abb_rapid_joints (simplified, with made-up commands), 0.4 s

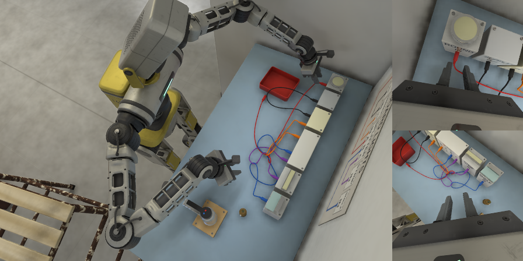R joints 90 66 -88 131 -100 62 23, 405 -153 240, 37 38 -84, 71 -70 0, 27. L joints 71 55 -88 68 -100 46 11, 597 405 76, 47 -4 -88, -8 -100 0, 27. Torso joints 472. Base. Camera 525 -426 1274, -27 32 -91, 92 37 -14
T_ROB_R: MoveAbsJ [90.2,66.0,-87.7,131.3,-100.2,61.5,22.6], v10, fine, tool0;
T_ROB_R: g_MoveTo 26.8;
T_ROB_L: MoveAbsJ [70.9,55.2,-87.9,67.7,-100.5,45.6,11.1], v10, fine, tool0;
T_ROB_L: g_MoveTo 26.9;
Set_torso [471.9];
Set_base [0.0,0.0,0.0];

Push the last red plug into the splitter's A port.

T_ROB_R: MoveAbsJ [92.0,66.0,-89.5,131.4,-99.9,60.9,22.8], v20, fine, tool0;
T_ROB_L: MoveAbsJ [73.8,59.8,-93.7,86.8,-120.1,52.0,51.5], v200, fine, tool0;
Set_base [0.2,0.0,0.0];
